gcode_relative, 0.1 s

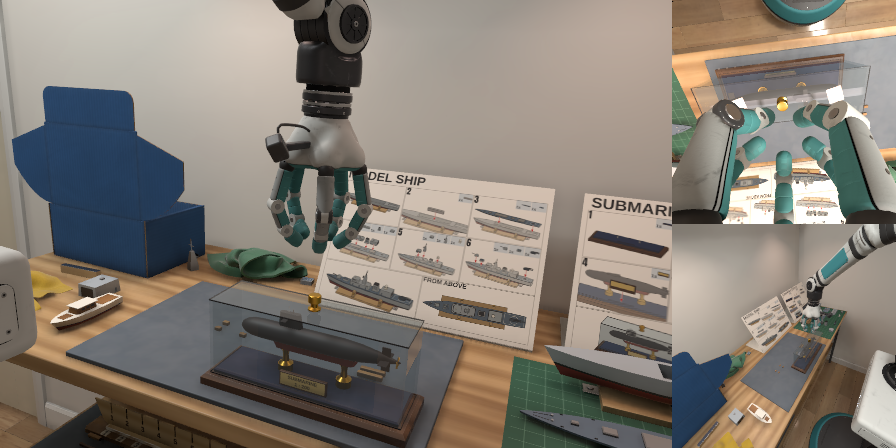R 494 -165 242, 0 3 -100, 83 55 2, 40, tips 0 -28 147, 27 -8 146, 17 23 147, -16 22 147, -26 -9 146. Camera -43 -455 421, 87 43 -26, 45 -89 5

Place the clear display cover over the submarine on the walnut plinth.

M2
